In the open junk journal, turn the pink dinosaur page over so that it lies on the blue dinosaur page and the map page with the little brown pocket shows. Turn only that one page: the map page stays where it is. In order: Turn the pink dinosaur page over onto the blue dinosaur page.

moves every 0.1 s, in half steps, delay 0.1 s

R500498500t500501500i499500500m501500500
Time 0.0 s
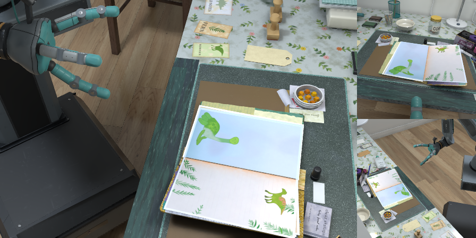C548 R470617389599514492487542410142t500418647i571541647m429541647e409529389

R503502494504504502500t500512500i490494500m510494500
R508510483511508505500
R517520468521516508500t500510499i491495499m509495499
R525532453529524511500t500507499i491495499m509495499
R530540443537530512500t500506500i490495500m510495500
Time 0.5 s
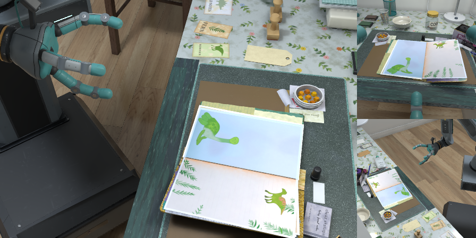C548 R472620385597519486479549416118t500433646i558533647m442533647e412529390

R534548438542534514500t500505500i490494500m510494500
R534550438544536514500t500506500i489494500m511494500
R536552440544538516500t500507500i490494500m510494500
R535552444544540514500t500508500i490494500m510494500
R535552448544540514500t500509500i490494500m510494500
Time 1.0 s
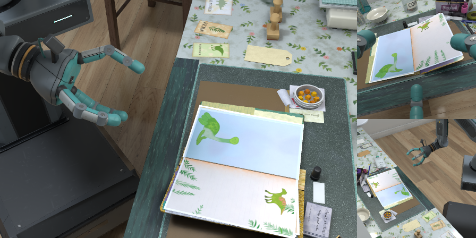C548 R479631372589534471455568442087t500443647i542524647m458524647e422530392

R534554454544542514500t500509500i496497500m504497500
R534554456544542514500t500509500i496497500m504497500
R532556463543542512500t500511500i497498500m503498500
R533556465541544512500t500504500i493496499m507496499
R529552471539540510500t500515497i477487493m522487493
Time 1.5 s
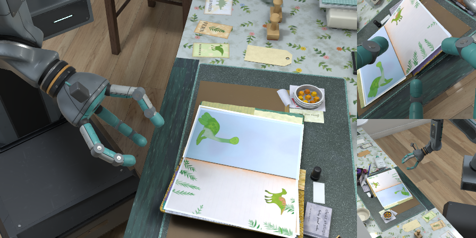C548 R486643362575552460438576481065t500457647i534519646m466519646e433532396

R526546477533536511500t500506499i493497499m507496499
R519536484527530507500t500518495i484491494m516491494
R513526489519522506500t500496501i512507503m488507503
R507516493512514503500t500493502
hold
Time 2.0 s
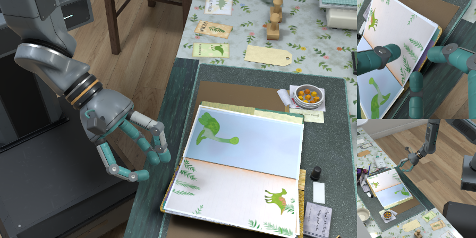C548 R489651359565563457433574507043t500467645i524514644m475514644e439534398

R500502500
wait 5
R498496500
hold
hold
R498498500
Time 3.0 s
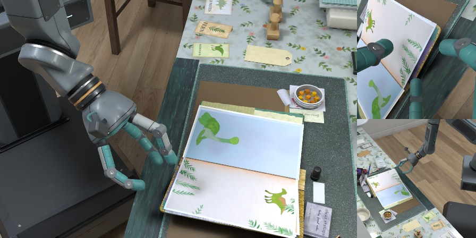C548 R490651358564564457433573510062t500461646i533519646m466519646e440534399

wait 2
R506514499500500502500
R514528497500502502500
R521538494
R525538489
R523528490
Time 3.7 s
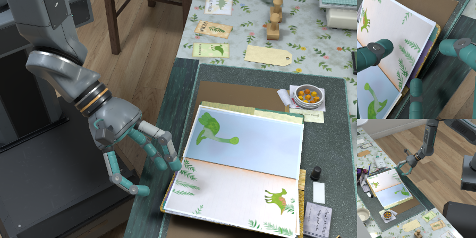C548 R493657357563565457432573510062t500461646i533519646m466519646e443539397

R519518492
R516508494
R514502497
R510494499
R506490501
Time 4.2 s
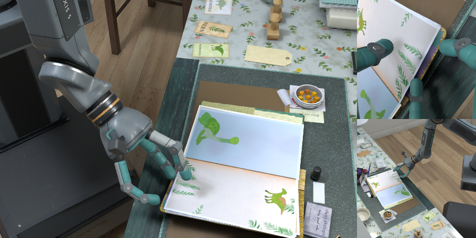C548 R496659356563565457432573511062t500461646i533519646m466519646e446542397

R504482504500496500500
R505478508498492500500
R507474509496486502500
R509472513494478503500
R512472515490470505500m499500501
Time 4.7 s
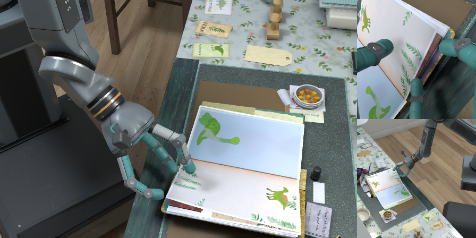C548 R498655358565565460431572505062t500461646i533519646m467520646e445538399

R514472517488462505500
R514474519487458507500
R514476519484454506500
R514478521484454506500m499499500
R512482521484452506500
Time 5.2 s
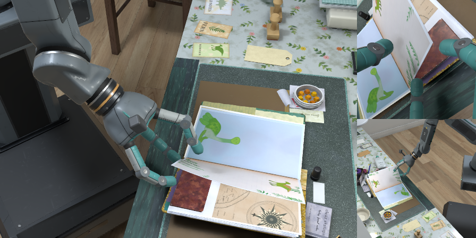C548 R501650361571565472430568480062t500461646i533519646m466520647e442535399

R510486521484454504500
R506488520486458503500
R501492514490470501500
R501494508496484500500
hold
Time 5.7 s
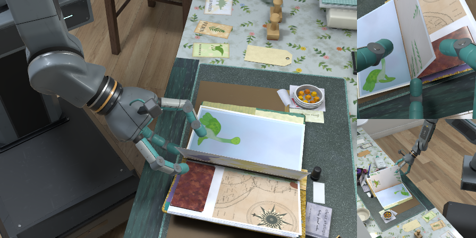C548 R503648365575565487438563454062t500461646i533519646m466519647e439534398

hold
R498498500
hold
hold
R501494512498500500500
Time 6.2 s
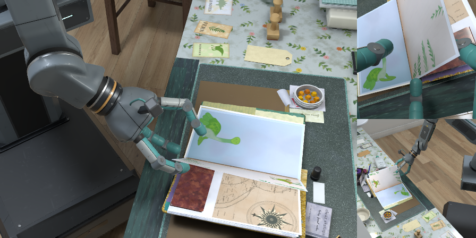C548 R503648365575565487438563454062t500461646i533519646m466519647e439534398

R502492524496500500500
R508488543492500501500
R512488557490500501500
R513490569488500501500
R516498577488498503500
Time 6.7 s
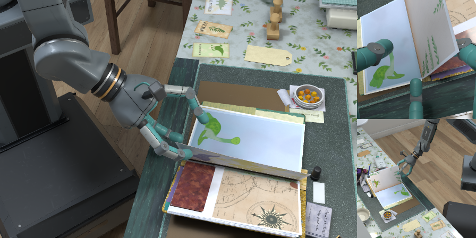C548 R504646374575564484438561451062t500461646i533519646m466519647e442531403

R516504579488498503500
R518512579488498503500
R518520579488498503500
R518528579488500503500
R520536578488500503500
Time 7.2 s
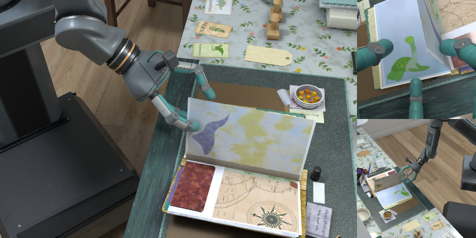C548 R508649388574564480437555446062t500461646i533519646m466519647e449531410

R518540579490500503500
R514528577
R506508576496500500500
R497478567
R486450558t500494500i506503500m495504500
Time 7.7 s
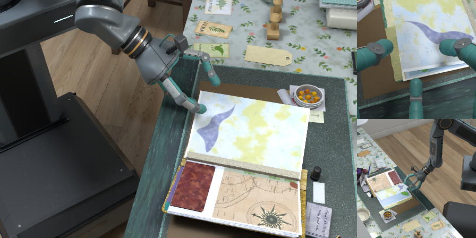C548 R511654404573564477436552443062t500461646i533519646m466519647e461535420

R476422545t500482500i516509500m485510500
R473406533t500471500i525515500m475515500
R472406523t500466500i531518500m469518499
R477418514t500477501i523513500m477513499
R485446508
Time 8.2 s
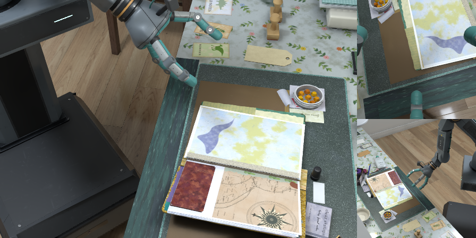C548 R507638412573564477436551443132t500426647i564537648m436537648e454522430

R492472503t500494499
hold
Rt500499499
hold
hold
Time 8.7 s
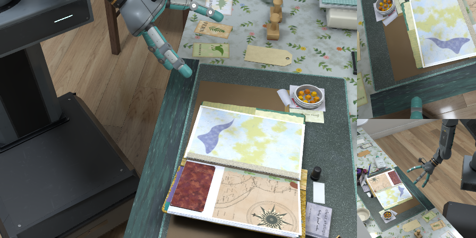C548 R505634413573564477436551443142t500418647i571541647m429541647e448516434

hold
hold
hold
hold
hold
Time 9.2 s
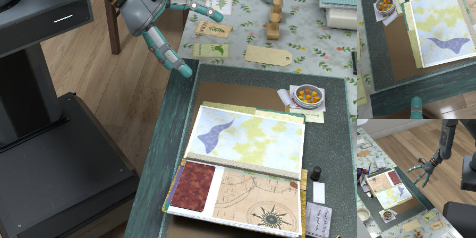C548 R505634413573564477436551443142t500418647i571541647m429541647e448516434

hold
hold
hold
hold
hold
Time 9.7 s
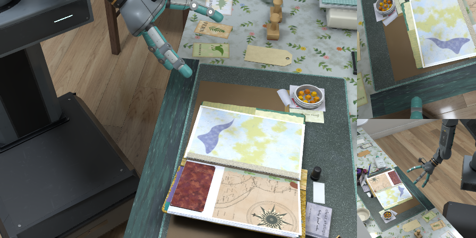C548 R505634413573564477436551443142t500418647i571541647m429541647e448516434

done
